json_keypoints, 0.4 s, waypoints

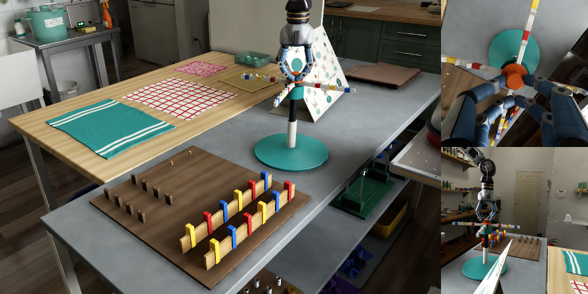R 646 153 1129, -1 0 -100, -85 -52 1, 23, tips 18 -19 147, 18 20 147, -18 6 143, -18 -6 143. Base. Camera 80 1076 1499, 60 -63 -49, -74 -67 -4
{"arm": {"points": [647.3, 152.9, 1249.1, 664.7, 164.0, 1128.9, 627.9, 141.4, 1129.3], "thumb": [18.0, -18.9, 146.9], "index": [18.4, 20.4, 146.5], "middle": [-18.4, 5.8, 143.0], "ring": [-18.4, -6.3, 142.8]}, "base": [0.0, 0.0, 0.000]}

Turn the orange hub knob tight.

{"arm": {"points": [645.4, 151.4, 1249.2, 662.7, 165.4, 1129.0, 626.1, 136.7, 1129.4], "thumb": [18.0, -21.8, 145.9], "index": [18.4, 23.0, 146.0], "middle": [-18.4, 8.7, 142.4], "ring": [-18.4, -9.0, 142.2]}, "base": [0.0, 0.2, 0.000]}
